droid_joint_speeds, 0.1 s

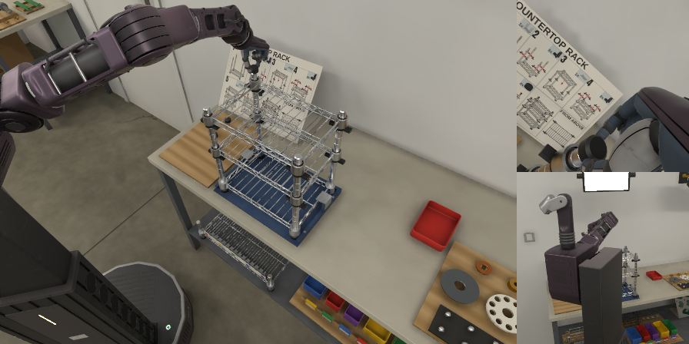R joints 21 115 -54 77 106 -33 25, 304 -686 390, -1 0 -100, 64 -77 0, 13, tips 13 22 104, 13 56 105, 5 38 53, -9 35 47, -18 35 43. Torso joints 791. Base. Camera -552 -565 934, 64 -8 -76, -19 -98 -6

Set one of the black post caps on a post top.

[-0.01, -0.07, -0.05, -0.03, -0.04, 0.06, 0.01, 1.00, 0.000, 0.000, 0.000, 0.000, 0.000, 0.000, 0.000, 0.000, 0.000, 0.000, 0.000, 0.000, 0.000, 0.000, 0.000, 0.000, 0.000, 0.000, 0.00]
